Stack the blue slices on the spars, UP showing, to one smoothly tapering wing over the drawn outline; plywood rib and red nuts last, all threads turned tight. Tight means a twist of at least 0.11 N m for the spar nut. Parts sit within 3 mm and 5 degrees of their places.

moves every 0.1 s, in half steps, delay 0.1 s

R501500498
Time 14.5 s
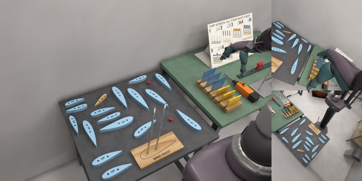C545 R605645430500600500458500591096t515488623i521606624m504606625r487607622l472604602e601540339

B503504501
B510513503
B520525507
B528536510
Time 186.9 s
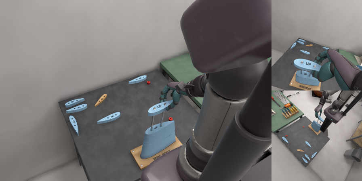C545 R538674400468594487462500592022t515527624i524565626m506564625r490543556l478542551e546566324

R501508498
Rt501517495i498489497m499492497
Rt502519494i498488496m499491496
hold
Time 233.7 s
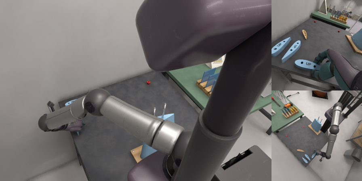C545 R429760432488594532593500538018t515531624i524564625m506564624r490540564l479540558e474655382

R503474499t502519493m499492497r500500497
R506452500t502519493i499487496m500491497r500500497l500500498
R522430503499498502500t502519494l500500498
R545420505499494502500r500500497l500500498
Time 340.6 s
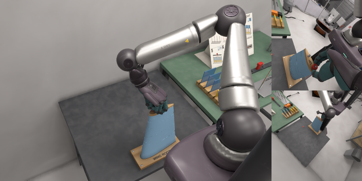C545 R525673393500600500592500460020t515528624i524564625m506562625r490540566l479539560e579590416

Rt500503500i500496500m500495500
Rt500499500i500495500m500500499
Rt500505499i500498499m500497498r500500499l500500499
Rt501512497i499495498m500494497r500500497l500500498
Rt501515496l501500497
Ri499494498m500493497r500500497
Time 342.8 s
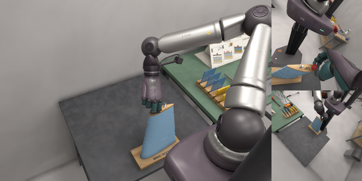C545 R524673393500600500494500400007t507535622i524559625m506555624r490543556l478542551e602587410

R506498500500534500500t517518494i497489496
R509498499500526500500e536516493
R511498498500524500500e535512491
R511498498500524500500t509517494m500493497e531508489
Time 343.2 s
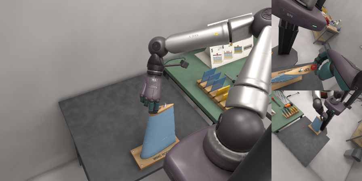C545 R524673393500600500479500402004t508537622i523559625m506552623r490543556l478542551e608589408

R511498498500532500500e541508484
R511498498500548500500e554512478
R511498498500548500500e553510475
R511498498500534500500e536504480
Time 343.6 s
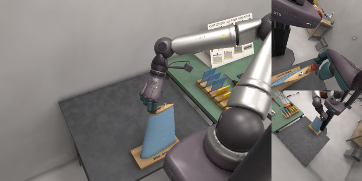C545 R524673393500600500457500410002t505539621i523558625m507552624r490543556l478542551e615590406

Re518500489
hold
hold
hold
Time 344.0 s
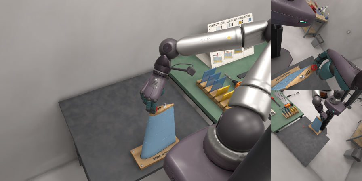C545 R524673393500600499451499413001t504539621i523558625m507552624r490543556l478542551e616591405

R504498499500500500500
hold
hold
Rt512514496i499488497m499493497
hold
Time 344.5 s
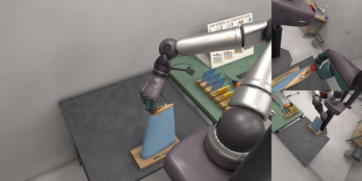C545 R524673393499600499450499413000t506542620i524558626m506549623r490543556l478542551e616591405

hold
R509500497i497487496
Rt511512495i497487495
R512500496t510507497i497491497m499501500r500500502l500500501
R516498497503496499500t509493501i499501499m501513503r500498506l501497503
Rt507482502i501511500m501517503r501496507l501498505
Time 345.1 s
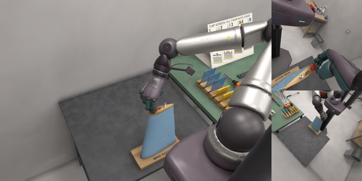C545 R524673393499600499450499413000t506541620i524558626m506551623r490542558l478541552e616591405

R516498497t507480502i501512499m500521503r500498507l501498507
Rt509482503i499510500
Rt507491502i499504500r500501503
Rt503499501m500502500l500500502
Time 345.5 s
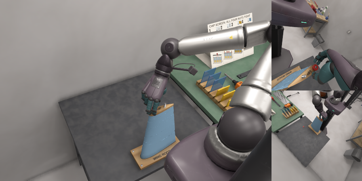C545 R526672393500600500451500413036t514520623i524570626m506571626r490540565l479539559e617590404

Rt501503501i500499500m500499500
R499492497t499504500r500500501
R501484496
R501472496e508498494
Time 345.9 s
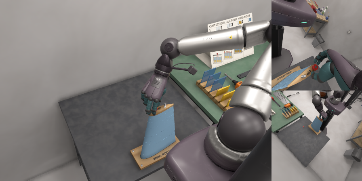C545 R526671393500600500451500413032t515523624i524569626m506570626r490540566l478539560e617590404

R501462496t500501500m500499499e516510495
R501466498t500502500e513514498
Re511512499
Rt500501500
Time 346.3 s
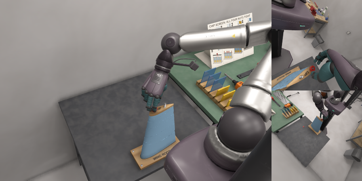C545 R526666393500600500452500413030t515524624i524569626m506569625r490540566l478539560e619591403

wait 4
R499498496
hold
hold
hold
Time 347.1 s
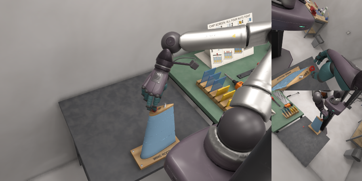C545 R525666393500600500451500413030t515524624i524569626m506569625r490540566l478539560e619591403

R504484525t500497500i500504500m500503500
R507474559
R500480601t500497500i500503500m500503500
R491504626
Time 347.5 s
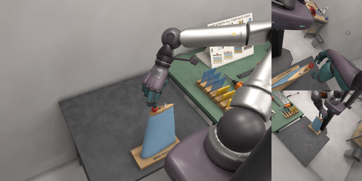C545 R526663401500600500451500413036t515522624i524573626m506572625r490540566l478539560e619592404

R484540634500490500500
R488570629501476498500
R500594608503456499500
R512606589503438499500
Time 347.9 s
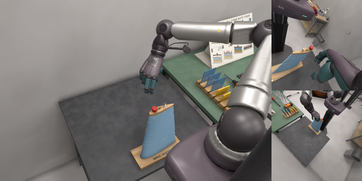C545 R524673423500600499461499408037t515521624i524573626m506573625r490540566l478539560e609602413

R528612568502428501500
R540616558503424499500e435578537
R549618548503422499500
R554618541503422499500
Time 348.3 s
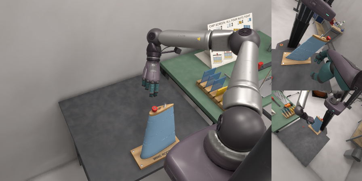C545 R529692434500600500502500400037t515521624i524573626m506573625r490540566l478539560e598615420

R559618537501422498500
R562616536501422498500
R565616532501422498500
R564616530502422501500
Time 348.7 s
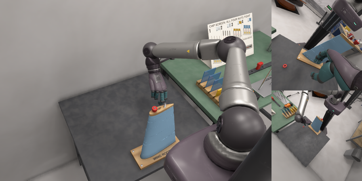C545 R541714441500600500550500414037t515521624i524573626m506573625r490540566l478539560e591624422

R564616528502422501500
R564618528502422501500
R565618526501420498500
R563616525501422498500
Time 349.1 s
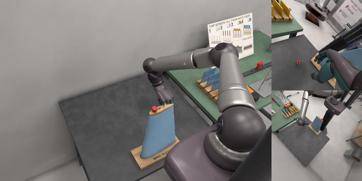C545 R552734446500600500583500444037t515521624i524573626m506573625r490540566l478539560e588631422

R556610521503432499500e497550495
R547600516502448501500e500550494
R534582511502466501500
R523562508502480501500
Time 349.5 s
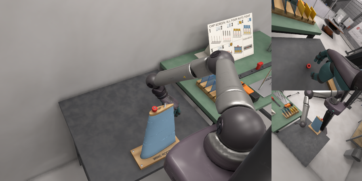C545 R559750450500600500595500470037t515521624i524573626m506573625r490540566l478539560e588639422

R509538503
hold
R501504498
hold
